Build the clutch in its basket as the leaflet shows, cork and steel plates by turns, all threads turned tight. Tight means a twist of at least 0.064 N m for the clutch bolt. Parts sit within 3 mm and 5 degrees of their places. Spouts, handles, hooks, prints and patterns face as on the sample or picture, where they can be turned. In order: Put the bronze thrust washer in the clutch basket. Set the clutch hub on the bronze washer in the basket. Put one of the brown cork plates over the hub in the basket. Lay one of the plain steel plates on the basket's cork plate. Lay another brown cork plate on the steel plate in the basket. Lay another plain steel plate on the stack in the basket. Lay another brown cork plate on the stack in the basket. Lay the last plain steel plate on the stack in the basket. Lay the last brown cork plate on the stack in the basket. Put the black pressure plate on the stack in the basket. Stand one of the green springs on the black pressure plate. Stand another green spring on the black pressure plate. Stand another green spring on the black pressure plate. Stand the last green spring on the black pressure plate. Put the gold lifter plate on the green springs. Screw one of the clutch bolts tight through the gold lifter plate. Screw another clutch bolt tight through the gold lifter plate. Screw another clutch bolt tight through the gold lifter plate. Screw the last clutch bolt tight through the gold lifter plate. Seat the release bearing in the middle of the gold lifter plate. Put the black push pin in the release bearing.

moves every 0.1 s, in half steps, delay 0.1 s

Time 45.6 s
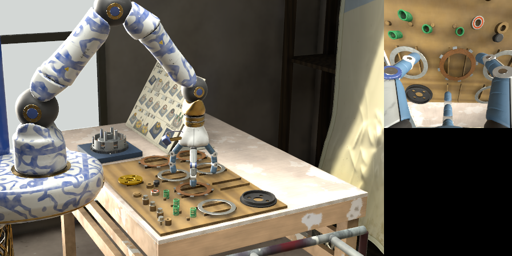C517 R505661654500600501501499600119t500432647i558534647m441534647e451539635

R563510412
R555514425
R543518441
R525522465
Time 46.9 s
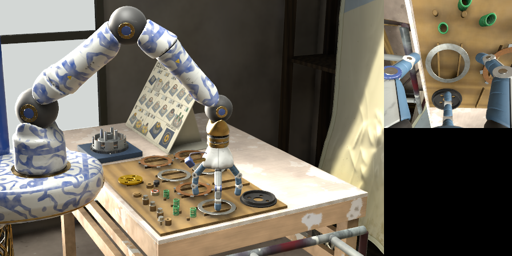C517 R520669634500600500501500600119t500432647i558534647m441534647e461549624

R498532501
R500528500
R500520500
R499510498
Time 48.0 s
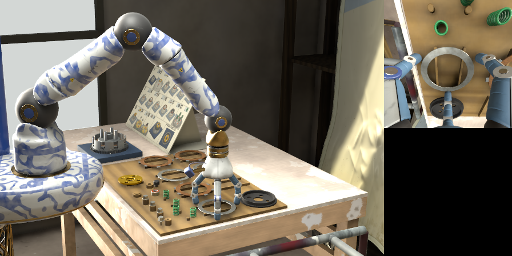C517 R519676634500600501501499600113t500436647i556533646m443533647e464553624

Ri495497500m504498500
Rt500502500i495497500m505497500
Rt500503500i494497500m505497500
Rt500503500i494497500m505497500
Rt500503500i494496500m505497500
Rt500499500i499499501m505497500
Rt500502501i495497501m505497501
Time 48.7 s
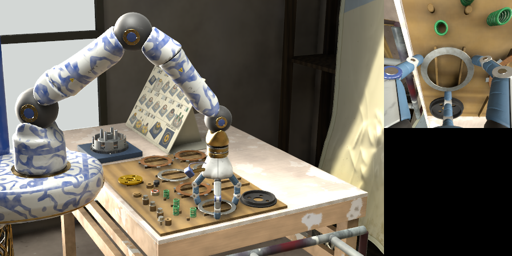C517 R519676634500600501501499600103t500439646i550529646m448530646e464553624

Ri494496501m505497501
Rt500504501m504498501
Rt500503500
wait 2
R500490500
R497476503
R486462517
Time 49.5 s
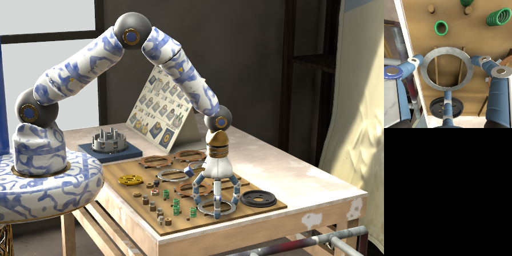C517 R519675634500600501501499600102t500439647i550528646m449529647e464552624

R473456535
R457464559
R444476577
R436482586
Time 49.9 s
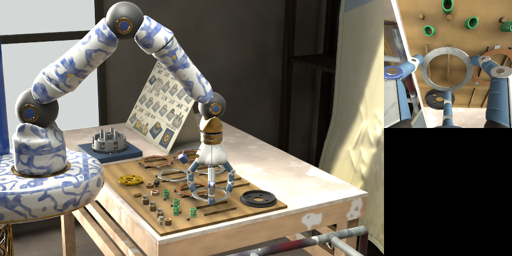C517 R514667641501600501501499600102t500439647i549528646m449529647e458546628

R435484588
R435484588
R435484588
R433484589
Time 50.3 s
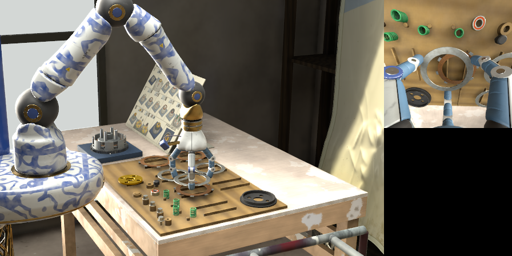C517 R500664660501600500501500600102t500439647i549528646m449529647e451539638

R433484589
R435482588
R435482588
R435484588
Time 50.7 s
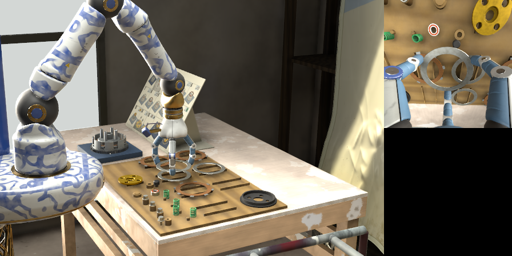C517 R486660679501600500501500600102t500439647i549528646m449529647e443535647

R435484588
R435484588
R435484588i496497500m504497500
R435484590
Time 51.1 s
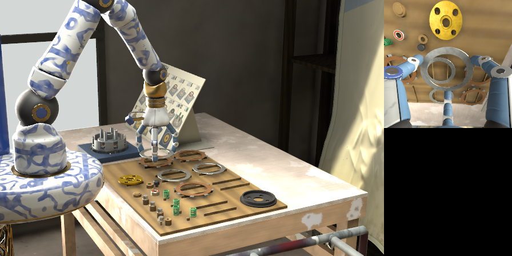C517 R472657698501600500501500600102t500439647i549528646m449529647e437533655

R435484588
R435482588
R435482588
R435484588
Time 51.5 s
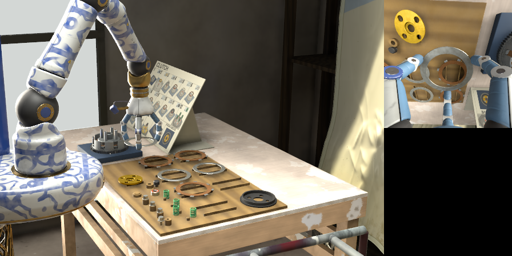C517 R458653717500600500501500600102t500439647i550528646m449528647e432534664

R435486588
R435490588
R435492588
R435494588
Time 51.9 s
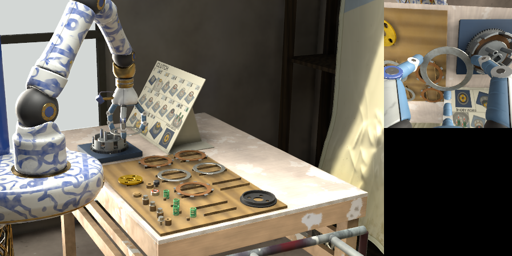C517 R444650736500600500501500600102t500439647i550528646m449528647e428537674

R437500583502502501500
R450510569
R463522551
R476534532
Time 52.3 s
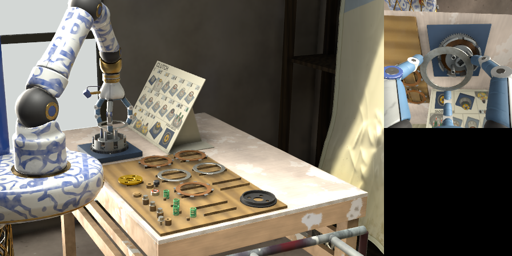C517 R432651754500600500502500600102t500439647i550528646m449528647e424544685

R487540519
R494538508
R497530503
R498516501
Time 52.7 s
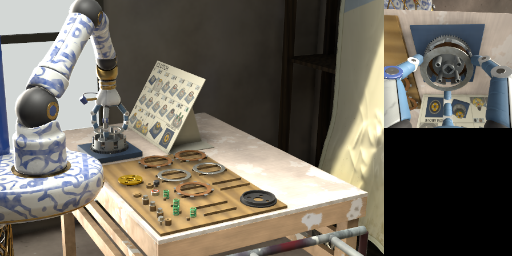C517 R428658759500600500502500600102t500439647i550528646m449528647e424549691

R500504500
hold
hold
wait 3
R500500500
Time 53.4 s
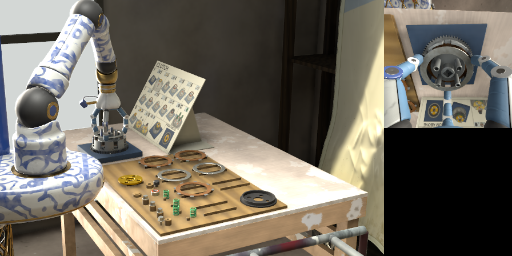C517 R428661759500600501502499600102t500439647i550528646m449528647e424550692

R501500502
R499502502498500499500
hold
R500504500
R502504499
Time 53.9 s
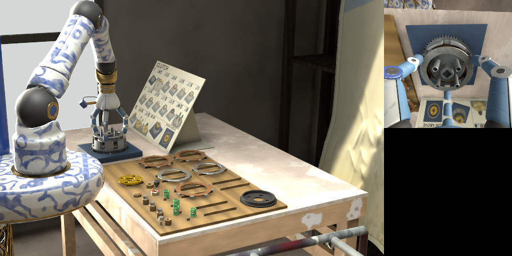C517 R428661759500600500502500600102t500439647i550528646m449528647e424551693

R502504499
R500502500
Rt500502500i498498500m502499500
Rt500501500i500500501m500500501
Rt500499500i501501500m499501500
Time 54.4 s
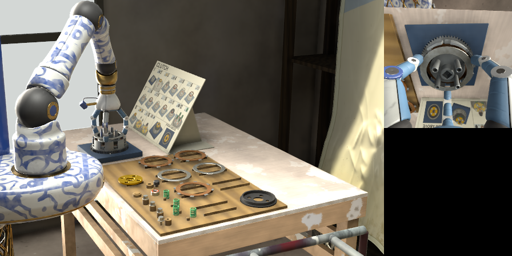C517 R428662759500600500502500600102t500439647i550528646m449528647e424551693

Rt500498500i501501500m499501500
Rt500497500i502501500m498501500
Rt500497500i503502500m497501500
Ri504502500m497501500
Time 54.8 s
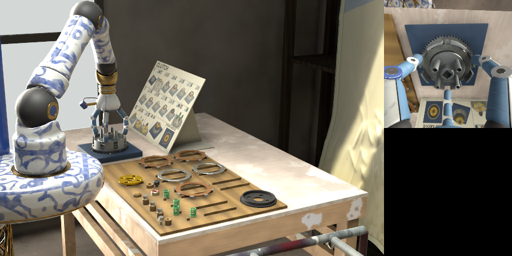C517 R428662759500600500502500600105t500437647i551529647m447529647e424551693

hold
Rm499501500
Rt500501500i502501500
Ri501501500m500501500
hold
Rt500501500
Rm500501500
hold
R500492500
R500482500
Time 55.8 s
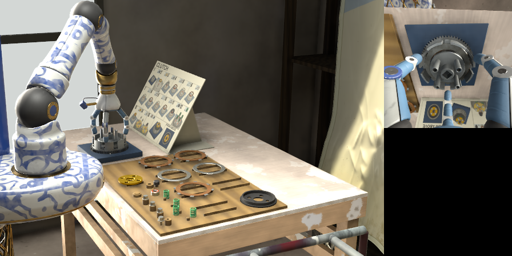C517 R428662759500600500502500600111t500436647i555531647m445532647e424551693

R503466495
R509448489
R522450470t500494500i505503500m495503500
R541470448t500493500i506504500m494504500
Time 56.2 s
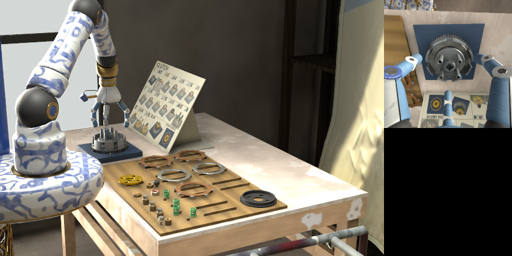C517 R429653757500600500502500600111t500436647i555531647m445532647e423548690

R558488428500502500500
R566496420i503502500
R567502417
R567506417500502500500
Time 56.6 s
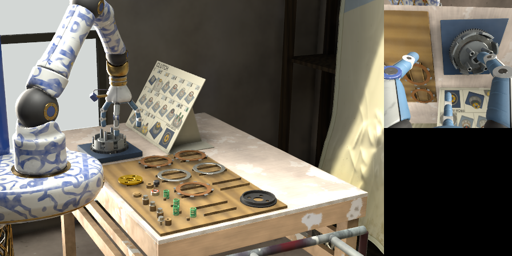C517 R441651742500600501503499600125t500429647i561535647m439535647e427540679

R567508417
R567510415498502501500
R567512417498502501500
R567514417
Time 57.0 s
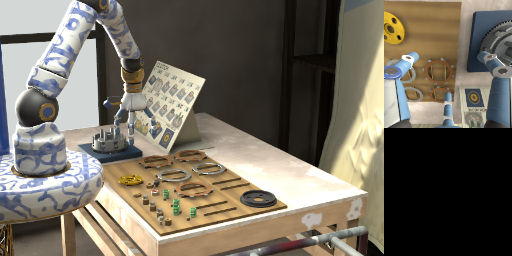C517 R455653724500600501504499600125t500429647i562535647m439535647e431536669

R565514418500502500500
R565514418
R565514418
R565514418498502499500
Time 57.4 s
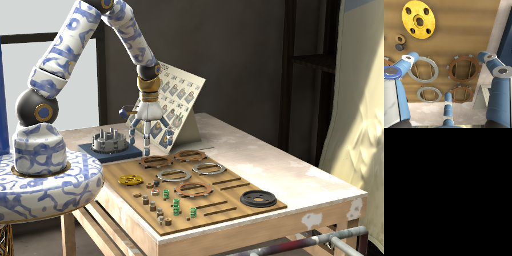C517 R470656707500600501505499600125t500429647i562535647m439535647e436535660

R567514417
R567514417500502500500
R567512417500502500500
R565512418
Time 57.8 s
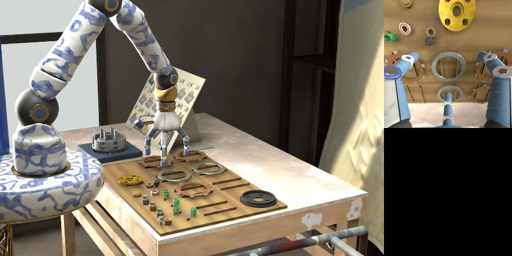C517 R484659689499600501507499600125t500429647i562535647m439535647e443536652

R566512420499502498500
R566514420
R559516426500502500500
R547520440
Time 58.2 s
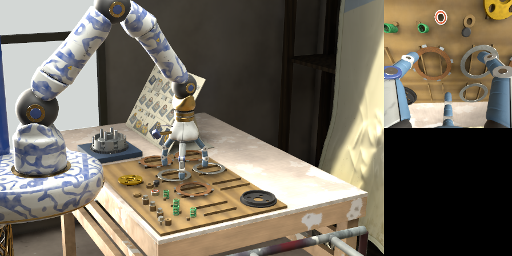C517 R498662672500600501508499600125t500429647i562535647m439535647e449539644

R532522461
R515524481
R504520493
hold
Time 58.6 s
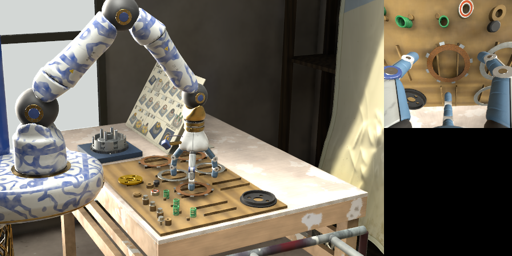C517 R503667664499600501508499600125t500429647i562535647m439535647e455543640

R500502500
hold
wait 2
R500506500499502498500
R500516500
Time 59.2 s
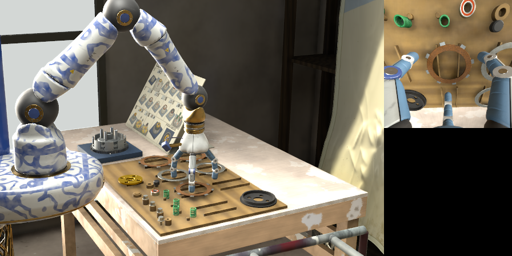C517 R503668664500600501508499600125t500429647i562535647m439535647e456543640

R500526500
R500530500
R500526500
R498520501
